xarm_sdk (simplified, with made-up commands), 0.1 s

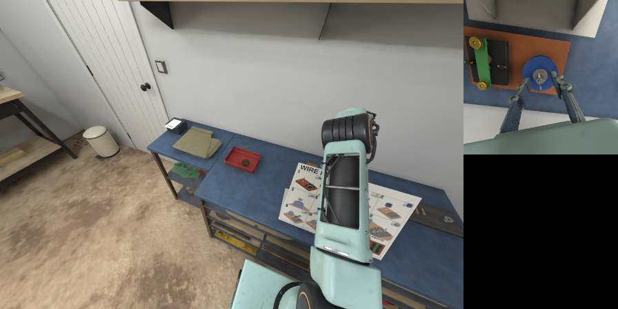R 676 -113 928, 0 0 -100, -35 94 0, 50. Base. Camera -5 165 1542, 65 26 -71, 37 -93 0
arm.set_servo_cartesian([675.6, -113.2, 927.6, -179.8, 0.1, -159.3])
arm.set_gripper_position(308)
base.move(0.0, 0.0, 0.0)

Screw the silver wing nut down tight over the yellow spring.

arm.set_servo_cartesian([675.3, -113.0, 928.5, -179.8, 0.1, -131.3])
base.move(0.0, -0.1, 0.0)
